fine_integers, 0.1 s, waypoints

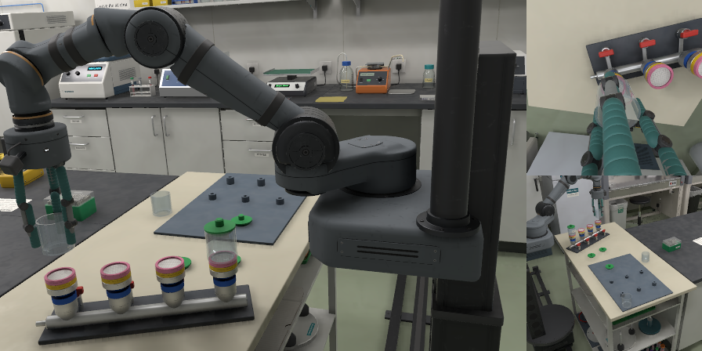R 612 230 195, 1 1 -100, -57 -82 -1, 55. Base. Camera -37 913 564, 32 -90 -31, -95 -31 -6
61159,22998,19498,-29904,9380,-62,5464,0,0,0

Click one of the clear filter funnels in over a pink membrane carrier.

60633,24471,17620,-29988,9259,-73,4788,-14,65,0
